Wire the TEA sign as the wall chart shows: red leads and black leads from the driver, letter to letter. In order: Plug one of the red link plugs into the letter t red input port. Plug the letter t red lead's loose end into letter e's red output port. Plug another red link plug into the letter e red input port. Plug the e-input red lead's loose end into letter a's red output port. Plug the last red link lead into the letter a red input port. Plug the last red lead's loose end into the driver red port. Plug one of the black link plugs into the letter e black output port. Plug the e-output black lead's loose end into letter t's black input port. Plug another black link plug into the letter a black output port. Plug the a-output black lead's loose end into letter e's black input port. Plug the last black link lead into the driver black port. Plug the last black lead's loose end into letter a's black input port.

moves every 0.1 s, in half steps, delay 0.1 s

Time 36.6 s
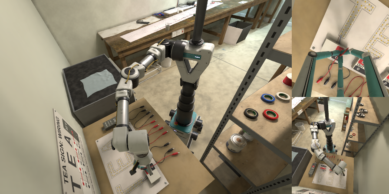C547 R479694302499600494450504586002t500493698i506503698m492505698e467612394

hold
Rt500520492i475487488m525485488
Rt500522491i472485486m528483486
Ri471485485m529483485
R504508501t500515494i479489490m521487490
R503500503500500500500t500503499i494497498m507495498
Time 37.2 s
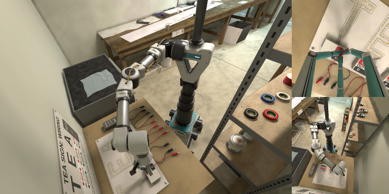C547 R479694302499600494450504586002t500494698i506503698m493505698e468612394

R503498503t500489501i508506501m493504501
R503496503t500493502i506504502m495502502
R504492501t500488502i511508502m490506502
R504486501t500492501i508505501m492504501
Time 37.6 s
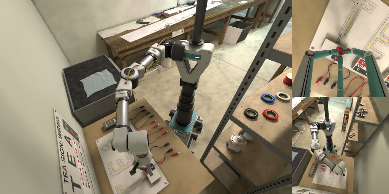C547 R479694302499600495450504586016t500485699i512507699m488507699e467612395

R504480501t500494500m495503500
R504476501t500500499i501500500m499500500
R509466505i499499500
R519460511500504500500t500501500m501499500
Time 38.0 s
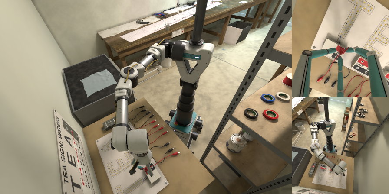C547 R479691302499600494450504586029t500479699i518511700m482510700e467610395

R543460524502508501500t500505499i493496498m507496498
R566468536503512499500t500501501i499499500m501500500
R590486551504516499500
R607508562505522498500t500498501
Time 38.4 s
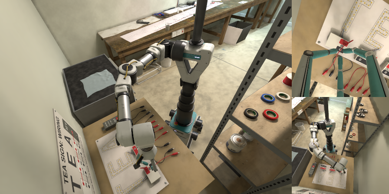C547 R487685306499600495454504589022t500482699i515508699m485508699e465606396

R616526567505524498500i501501500
R618540568505524498500
R611546563505522498500e512508490
R601548557505520498500e515512488
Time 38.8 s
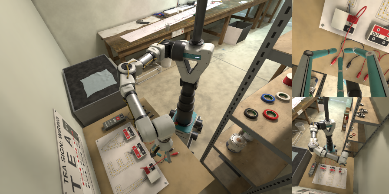C547 R507690317499600497467502594025t500481700i516510700m483510700e464605397

R581544546505514498500
R562538535503510499500
R539528522503506499500
R523520513
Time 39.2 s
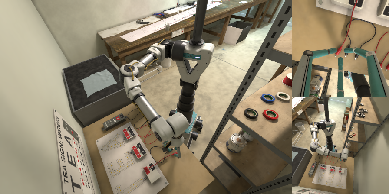C547 R520698325500600500475500597026t500481700i516510700m483510700e467607395

R513510507
hold
hold
hold
R502504501
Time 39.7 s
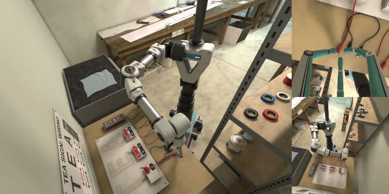C547 R522700326500600500476500597026t500481700i516510700m483510700e468608394

R502514501500502500500
R502526501
R503532499
R503532499499502502500
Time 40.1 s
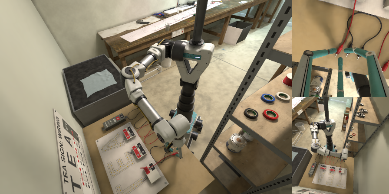C547 R522703326500600500477500597026t500481700i516510700m483510700e468610394

R502526501
R502514501
hold
hold
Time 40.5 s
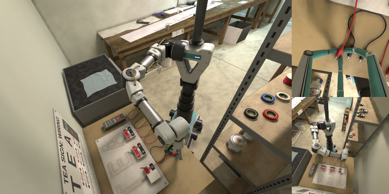C547 R522707326500600500477500597025t500481700i516510700m483510700e468612394

R502502501500500500500t500504500i498499500m503498500
Rt500506500i496497500m504497500
Rm504497500
Rt500506500i496497500m504497500
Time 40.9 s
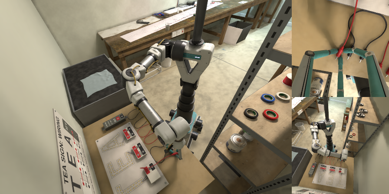C547 R522707326500600500477500597019t500484700i514508700m486509700e468612394

Rt500503499i498499499m502498499
Rt500507497i493496497m508495497
Rt500511495i488492494m513492494
Rt500514495i487491494m515490493
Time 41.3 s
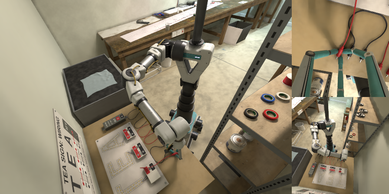C547 R522707326500600500477500597015t500486699i510507699m488508699e468612394

R499502502501500498500i491492496m513490494
R497500501503500486500i495491498m504491498
R494502500508500471500m503490498
R490502499510500461500i496490498
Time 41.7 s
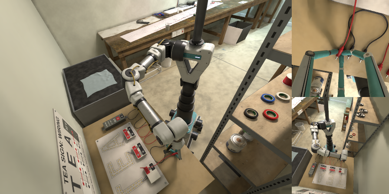C547 R522707326504600501477500597008t500486699i506507697m494507697e467613394

R488504498511500457500
R490504499511500457500i492492496m508492496
R490506499512500455500
R490506499512500455500
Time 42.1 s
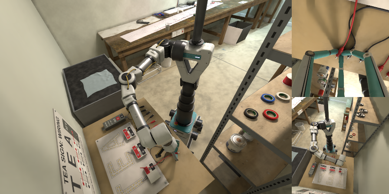C547 R522707326529595507477500597008t500486699i505507697m494507697e461622399

R490508499510500455500
R492508499510500455500
R492510499508500458500i496492498
R496512501506500470500
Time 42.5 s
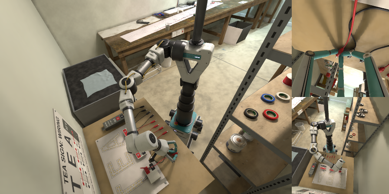C547 R521706325553584512477500597007t500486699i503506696m494506697e460633402

R499510504
Ri500493499
hold
hold
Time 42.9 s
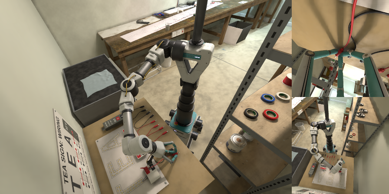C547 R521706325561578514477501597007t500485699i501505696m493505697e461637403

R503504503t500507498i500496499m505497498
R502498501t500501500i500500499m500500501
R502498501500500500500t500499500i501501500m499501500
Rt500499500i502501500m499501500
Rt500498499i503501500m499501499
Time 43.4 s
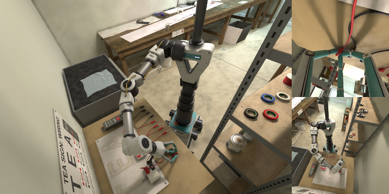C547 R521706325561578514477500597009t500484700i502506695m491505698e461637403

Rt500497500i504502501m498501500
Rt500495500i512505503m494504501
Ri516505504m493504502
Rt500498500i517505503m494503501
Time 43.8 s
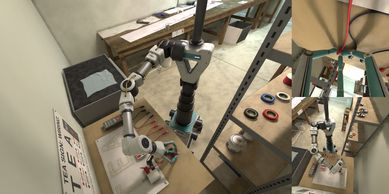C547 R521706325561578514477501597016t500481699i506508696m488507698e461637403

Ri515504503m496502501
R502498501498500506500i515504503
R504494501496500511500i516504504
R505486504494500523500i516504504
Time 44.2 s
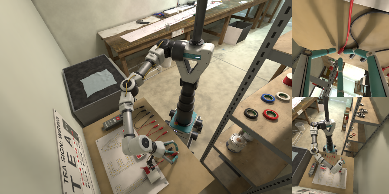C547 R521705325560579514477501597026t500478700i513510697m482510699e461637403

R506478502492502535500i515503504
R508472503490502545500i513503503
R511468504487500553500
R516466503488500551500i499500500
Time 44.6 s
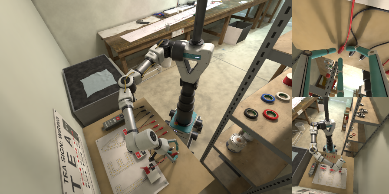C547 R521703325545589510478501597035t500478700i527513701m482510699e459629402

R514468503490500547500i491498498
R510476501492500535500i489497498
R506484502494500523500
R504490501497500514500
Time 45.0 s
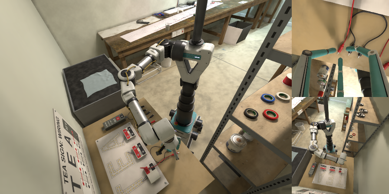C547 R521699325519598504478500597032t500478700i522512700m482511699e462615398

hold
hold
hold
R503504503499498504500
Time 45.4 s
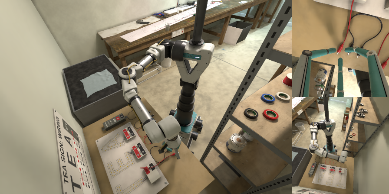C547 R521698325513599503477500597030t500478700i519511700m482511699e464613397

R507512505497494509500
R511522506496492518500
R513528507494490521500
R513532507496492518500
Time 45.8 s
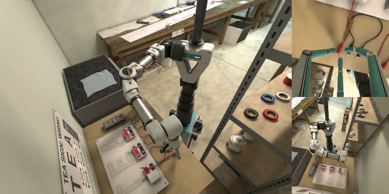C547 R521700325508600502475500597030t500478700i519511700m482511699e465612396

R508532503
R504528501
R502520501
R502510501
